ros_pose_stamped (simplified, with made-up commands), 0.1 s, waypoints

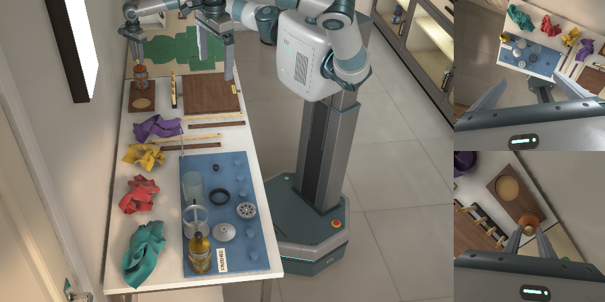R 466 -789 174, 0 0 -100, 29 -96 0, 37. L 584 140 647, 0 0 -100, 0 -100 0, 128. Base. Camera 1216 1159 1377, -41 -62 -67, -83 56 -1
right_pose: {position: {x: 0.4664, y: -0.7892, z: 0.1744}, orientation: {x: -0.989, y: -0.148, z: 0.001, w: 0.001}}
right_gripper: {position: 0.0371}
left_pose: {position: {x: 0.5843, y: 0.1401, z: 0.6471}, orientation: {x: -1.000, y: 0.000, z: 0.001, w: 0.001}}
left_gripper: {position: 0.1280}
base: {forward: 0.0000, left: 0.0000, turn_left: 0.000}

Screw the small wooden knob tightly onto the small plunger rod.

right_pose: {position: {x: 0.4662, y: -0.7883, z: 0.1761}, orientation: {x: -0.854, y: -0.520, z: 0.002, w: 0.001}}
left_pose: {position: {x: 0.5835, y: 0.1414, z: 0.6473}, orientation: {x: -1.000, y: 0.000, z: 0.000, w: 0.000}}
base: {forward: 0.0000, left: 0.0001, turn_left: 0.000}
